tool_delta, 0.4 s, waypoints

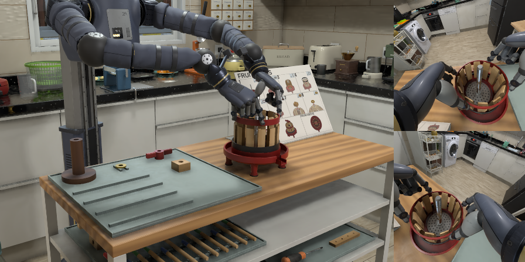R 158 326 1316, 22 92 33, 83 1 -56, 55, tips 11 0 125, 12 94 126, 7 45 63, -10 43 56, -22 42 51. L 223 327 1412, -23 92 -33, -83 0 56, 57, tips 11 2 125, 12 -96 126, 6 -45 63, -10 -43 56, -22 -42 51. Base. Camera 499, 0 27 96, 100 0 0

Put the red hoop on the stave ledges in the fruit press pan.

R502498510499502500484t511515502i503487502m500499500r501500500l501499501 L504502511500500501485t511484502i503515502m500500500r500500500l500500500
